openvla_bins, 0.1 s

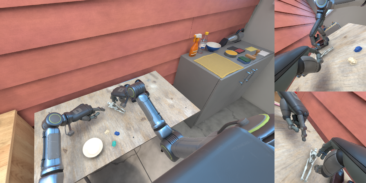R -127 75 873, -8 58 81, -83 -48 26, 29, tips 18 33 148, 28 79 149, 7 79 149, -11 48 78, -25 46 71. L -274 168 819, 23 46 86, -59 77 -25, 0, tips 39 -93 112, 34 -129 145, 6 -48 76, -12 -44 70, -26 -45 65. Camera 738, 0 -71 -70

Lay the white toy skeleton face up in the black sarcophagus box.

125 126 129 133 120 118 65 128 128 128 128 128 128 128 128 128 128 128 128 128 128 128 128 128 128 128 128 128 0 128 128 128 128 128 128 128 128 128 128 128 128 128 128 128
